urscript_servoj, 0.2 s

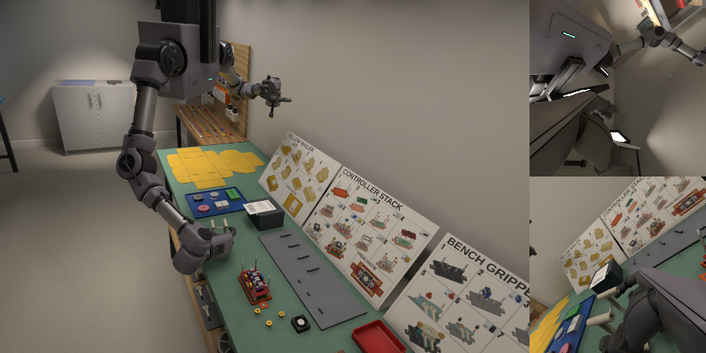R joints 2 33 62 106 -92 -27, 306 -303 69, -51 81 -28, 86 50 -13, 43, tips 15 6 124, 24 86 126, 5 43 69, -12 42 60, -27 38 55. L joints -11 53 138 158 -36 -166, 359 107 477, 74 -64 18, 66 65 -39, 96, tips 15 12 123, 26 -105 124, 5 -106 125, -16 -106 122, -40 -102 103. Torso joints 599. Base. Camera 694 -1106 727, -26 86 -44, 95 32 7
servoj([0.0344, 0.5732, 1.0784, 1.8489, -1.6054, -0.4794]) # right
rq_move(141) # right
set_thumb([0.015, 0.006, 0.124]) # right
set_index([0.024, 0.086, 0.126]) # right
set_middle([0.005, 0.043, 0.069]) # right
set_ring([-0.012, 0.042, 0.060]) # right
set_little([-0.027, 0.038, 0.055]) # right
servoj([-0.1929, 0.9193, 2.4152, 2.7607, -0.6349, -2.9017]) # left
rq_move(0) # left
set_thumb([0.015, 0.012, 0.123]) # left
set_index([0.026, -0.105, 0.124]) # left
set_middle([0.005, -0.106, 0.125]) # left
set_ring([-0.016, -0.106, 0.122]) # left
set_little([-0.040, -0.102, 0.103]) # left
set_torso([0.599])
set_base([0.000, 0.000, 0.0000])

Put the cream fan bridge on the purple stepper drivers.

rq_move(139) # right
set_index([0.024, 0.086, 0.125]) # right
set_middle([0.005, 0.043, 0.074]) # right
set_ring([-0.012, 0.041, 0.065]) # right
set_little([-0.027, 0.038, 0.059]) # right
set_base([0.000, 0.000, 0.0005])
